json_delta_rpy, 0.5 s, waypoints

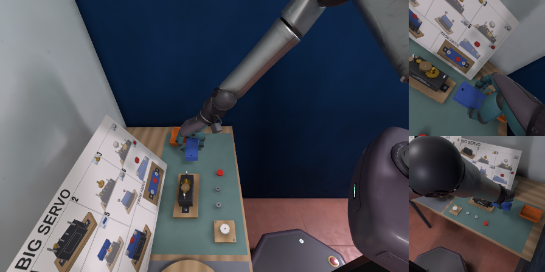R 600 36 99, 0 0 -100, 80 60 0, 41, tips 15 19 124, 24 74 126, 7 74 125, -10 43 55, -22 42 51. Base. Camera 257 384 616, 46 -57 -69, -79 -61 -3

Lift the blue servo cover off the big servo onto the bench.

{"arm": {"position": {"x": 4.8, "y": -9.1, "z": -79.6}, "rotation": {"roll": -0.1, "pitch": -0.2, "yaw": -0.1}, "grip": 0.27, "thumb": {"thumb_x": 1.9, "thumb_y": 22.0, "thumb_z": -5.0}, "index": {"index_x": -1.2, "index_y": -11.7, "index_z": -2.2}, "middle": {"middle_x": -0.6, "middle_y": -11.1, "middle_z": -3.1}, "ring": {"ring_x": 0.2, "ring_y": -0.1, "ring_z": 0.1}, "little": {"little_x": 0.7, "little_y": -0.9, "little_z": 0.4}}, "base": {"forward": -0.1, "left": 0.0, "turn_left": 0.0}}
